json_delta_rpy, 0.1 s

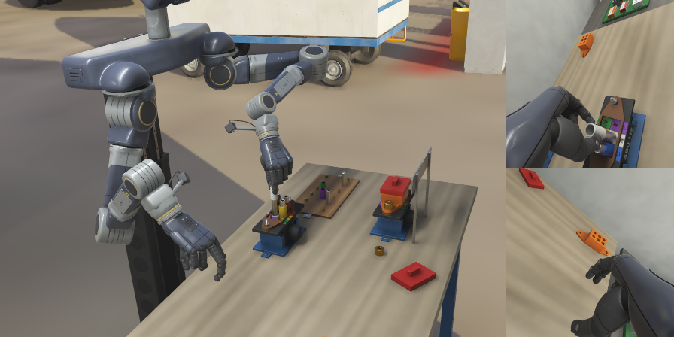R 383 -392 1007, 0 0 -100, 100 1 0, 69, tips 15 5 125, 24 88 126, 6 89 126, -10 40 66, -21 39 60. L 355 7 1016, 1 0 -100, -72 70 0, 8, tips 15 -30 124, 16 -60 125, 7 -45 63, -10 -43 56, -22 -42 51. Base. Camera 992 -1176 1668, -47 79 -40, 87 48 -7

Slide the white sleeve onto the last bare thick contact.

{"left": {"position": {"x": 0.1, "y": -0.3, "z": 1.2}, "grip": 0.00}}
